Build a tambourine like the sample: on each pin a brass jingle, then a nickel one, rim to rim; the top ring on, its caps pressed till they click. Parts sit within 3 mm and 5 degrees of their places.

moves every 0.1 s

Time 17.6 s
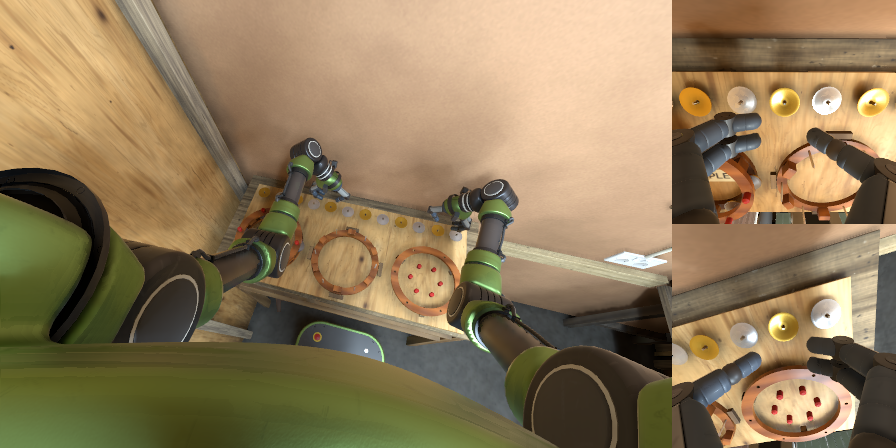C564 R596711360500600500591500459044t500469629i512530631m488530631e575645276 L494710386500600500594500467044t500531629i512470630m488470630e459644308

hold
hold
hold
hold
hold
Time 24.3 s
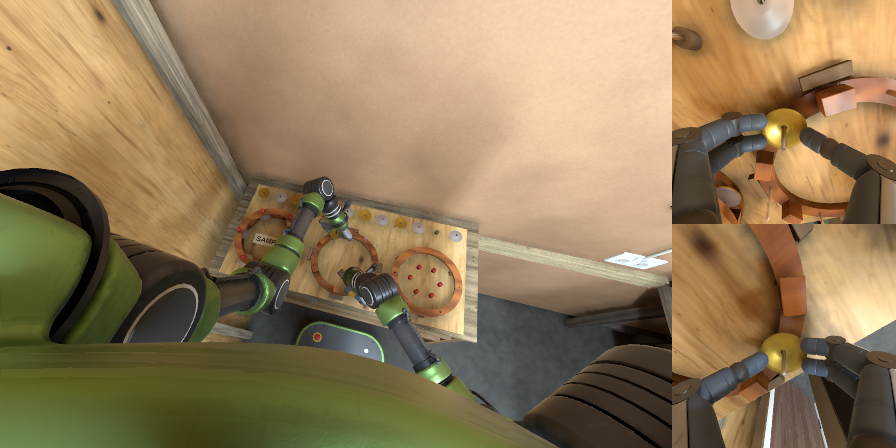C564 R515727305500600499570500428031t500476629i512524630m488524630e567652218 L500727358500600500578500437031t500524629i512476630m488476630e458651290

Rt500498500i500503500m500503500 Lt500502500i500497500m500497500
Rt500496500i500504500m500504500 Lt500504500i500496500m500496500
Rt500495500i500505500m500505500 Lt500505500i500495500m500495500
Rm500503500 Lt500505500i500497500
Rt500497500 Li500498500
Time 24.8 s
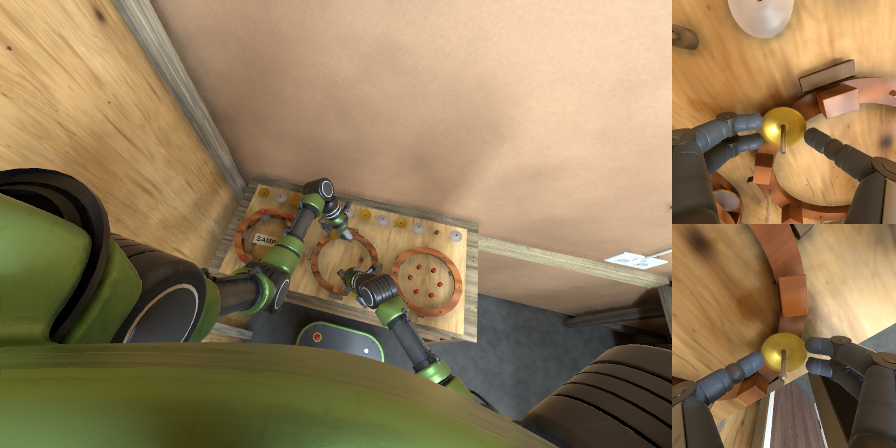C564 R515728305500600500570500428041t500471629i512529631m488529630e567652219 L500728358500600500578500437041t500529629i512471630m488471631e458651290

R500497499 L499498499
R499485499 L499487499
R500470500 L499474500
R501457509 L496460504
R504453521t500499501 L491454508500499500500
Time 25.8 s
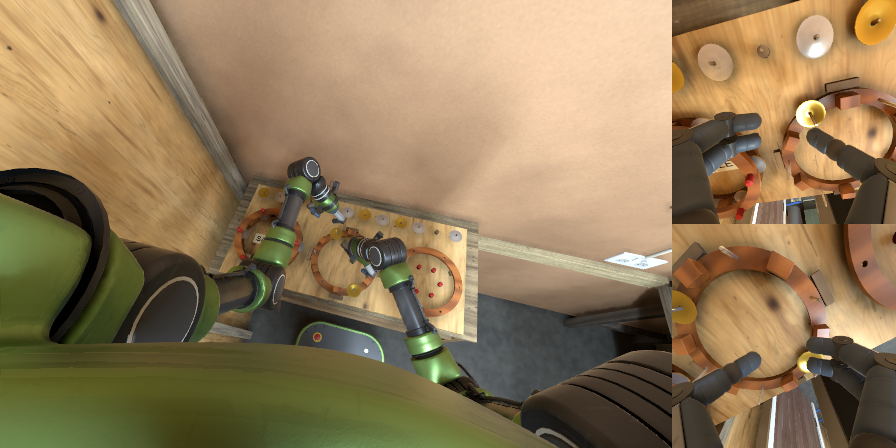C564 R519712327500600499574500432044t500469630i512530631m488529630e558655233 L490711368501600500586500450044t500531629i512470630m488470631e456651292

R513499568500494500500 L455499540500480501500
R513498567501494500500 L455499541500480501500
R513498567501494500500 L455499540500480500500
R513499567501494500500 L457499539500480500500
R513500567501495500500 L461500535501481500500
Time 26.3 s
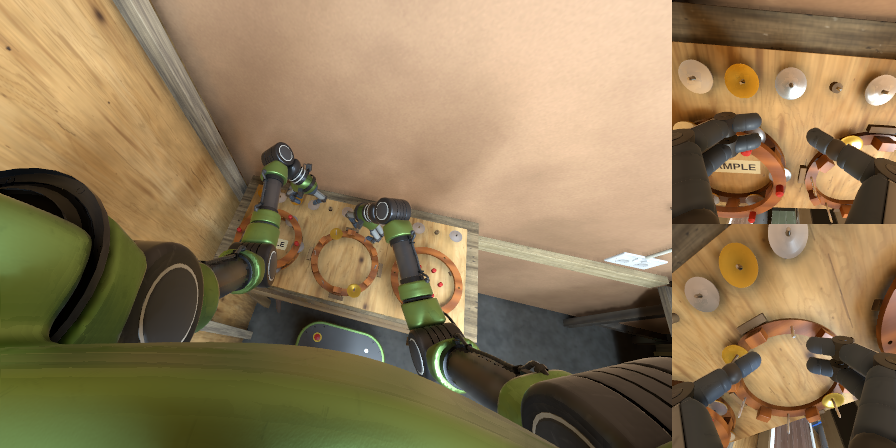C564 R524712355500600499579500439044t500469630i512530631m488529630e553652259 L472711384500600499597499476044t500531629i512470630m488470631e451647303

R513503563500495500500 L467505530501484501500
R511507557501495500500 L473510524501488501500
R509514540 L482516516
R505520523501498500500 L490518509
R503517509 L496514503501499500500
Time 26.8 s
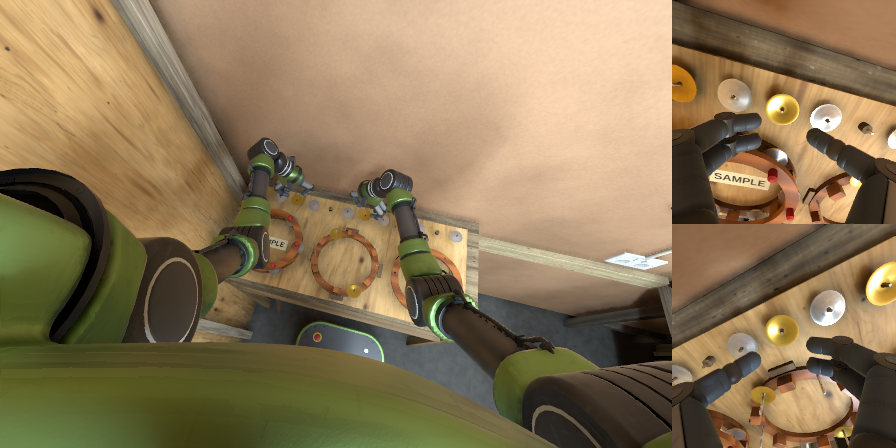C564 R529716376500600499583500444044t500469630i512530631m488529630e552644281 L461716394500600500600500492044t500531629i512470630m488470631e448643310

L499507499
R501502499
L501500498500500500500
hold
hold
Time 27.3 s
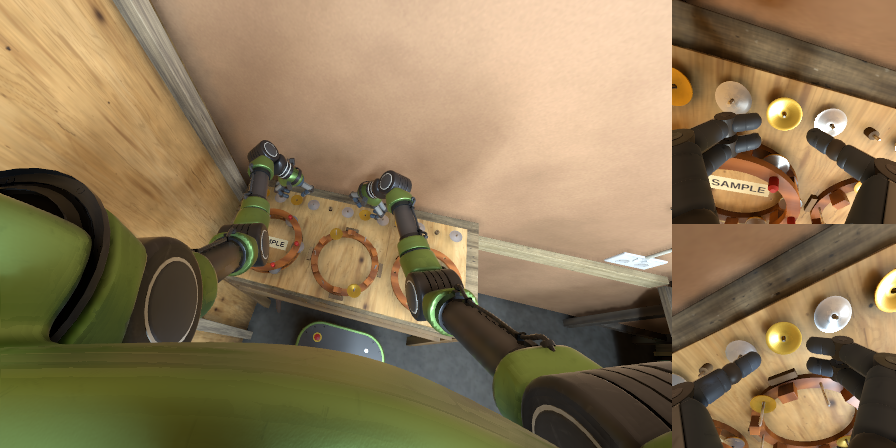C564 R529718377500600500583500444044t500469630i512530631m488529630e552643284 L461719395500600500600500493044t500531629i512470630m488470631e447642312

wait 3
L501498499
R501499499
L501498499
hold
hold
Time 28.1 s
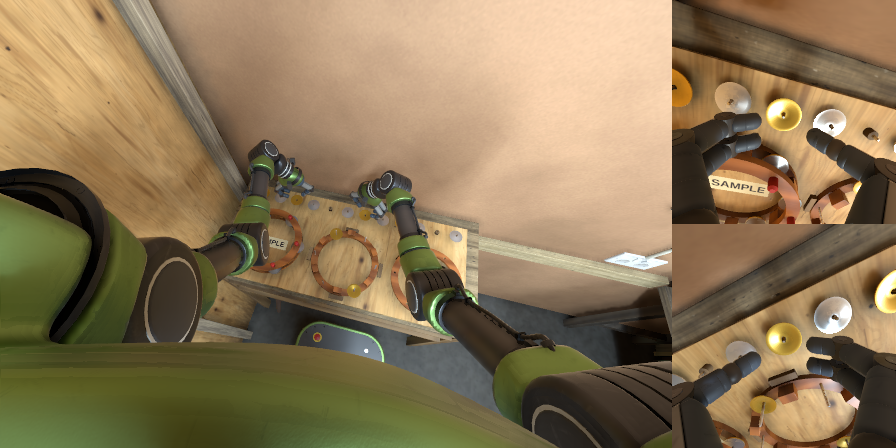C564 R529719377500600500583500444044t500469630i512530631m488529630e552643284 L461718395500600500600500493044t500531629i512470630m488470631e447642312

hold
R500509498 L501509498
R499519497 L502519497
R499525497 L502525497
R500523498 L501523498
R500515499 L501515499
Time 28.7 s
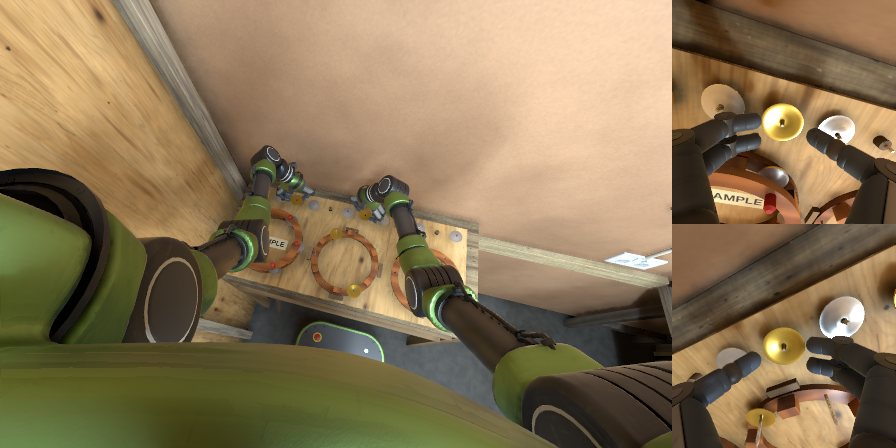C564 R528725377500600500583500444044t500469630i512530631m488529630e552641286 L461725394500600500600500493044t500531629i512470630m488470631e447641314

hold
L500501498
Rt500505500i500496500m500496500 L500499498t500496500i500504500m500504500
Rt500512500i500488500m500488500 Lt500488500i500512500m500512500
Rt500512500i500488500 Lm500512500
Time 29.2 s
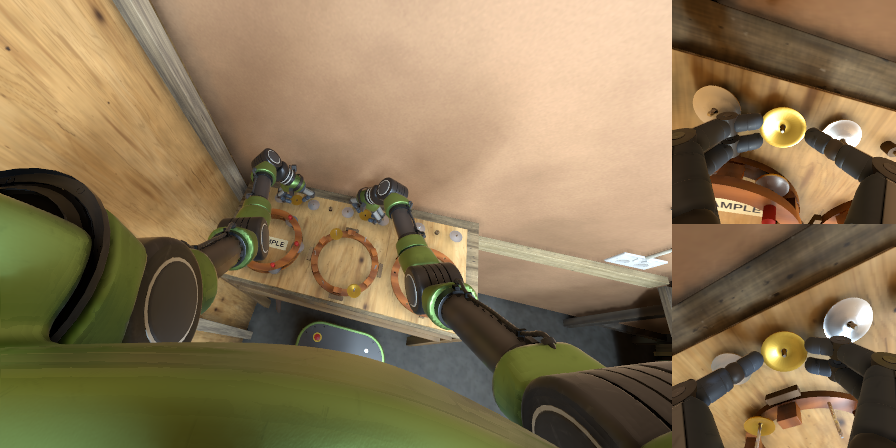C564 R528727377500600500583500444036t500473630i512526631m488526630e552641287 L461727394500600500600500493036t500527629i512474631m488474631e447640315

Rt500513499 Lt500488500i500499500m500512500
Rt500502498i500498498m500498498 Lt500499499i500501499m500501499
Rt500504496i500496497m500497497 Lt500497497i500503498m500503497
R500499499 L501499499
R500488499 L501485499
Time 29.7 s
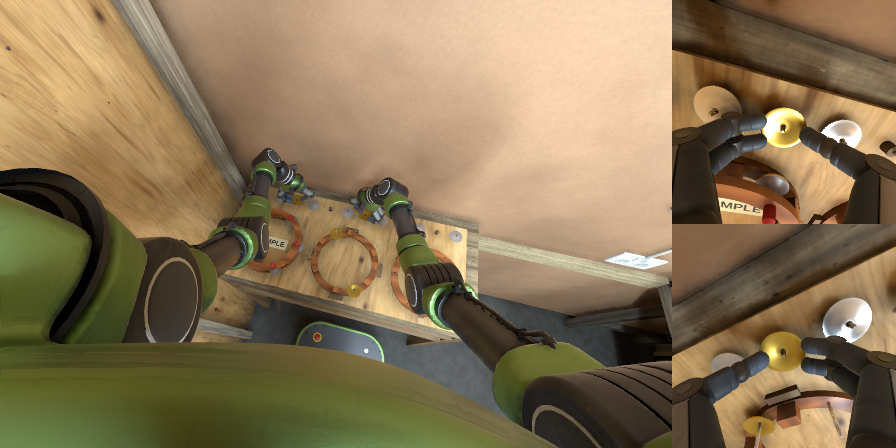C564 R529727377500600500583500444031t500477629i512525631m488524631e552641287 L461727394500600500600500493031t500524629i512475631m488476631e447640315

R500475498 L501470497m500503499
R501460493 L504457489
R502454484 L508454478500498500500
R504462468500499500500 L512465465500493500500
R506476454500498500500 L516479454500487500500
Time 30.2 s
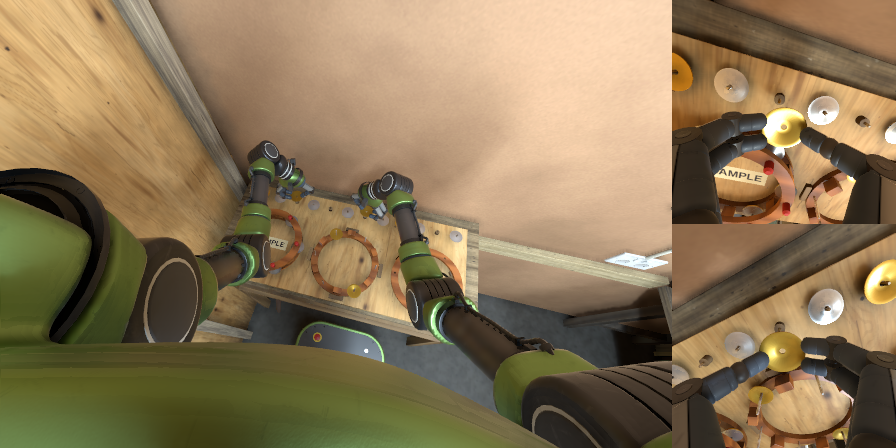C564 R529715374500600500583500444031t500477629i512524631m488524631e553646277 L463714391500600500600500494031t500524629i512475631m488476631e448646303

R507490444500497500500 L519492444500484500500
R508496439499497500500 L522497438500483500500
R507499438499497500500 L523499435500483500500
R507499438499497500500 L523499434500483500500
R507500439500497500500 L523500434500483500500
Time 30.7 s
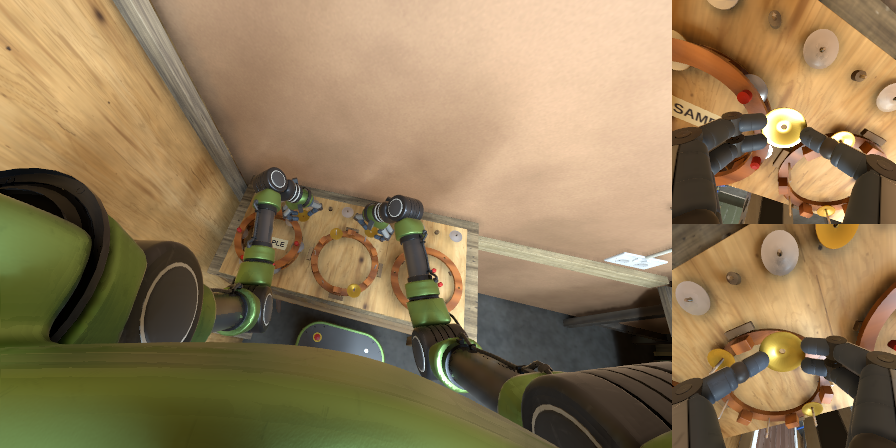C564 R531711350500600500585500448031t500477629i512524631m488524631e555653254 L471711365500600500598500519031t500524629i512476631m488476631e450654275

R507500439500497500500 L523500434500483500500
R507502442500497500500 L522500438499483500500
R506504446 L519501444500484500500
R504510460499498500500 L514508458500489499500
R502514475 L509515472500494499500
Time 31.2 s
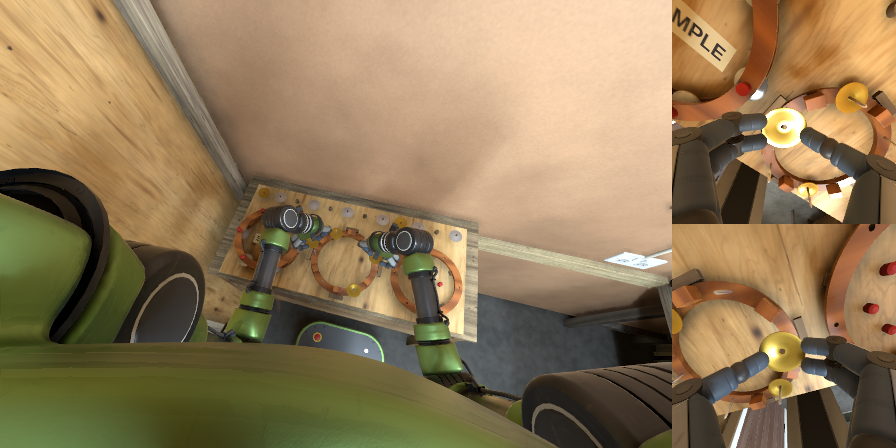C564 R534712328500600500587500451031t500477629i512524631m488524631e557655233 L480712342499600500591500540031t500524629i512476631m488476631e446654250

R501513489 L504514486
hold
hold
hold
hold
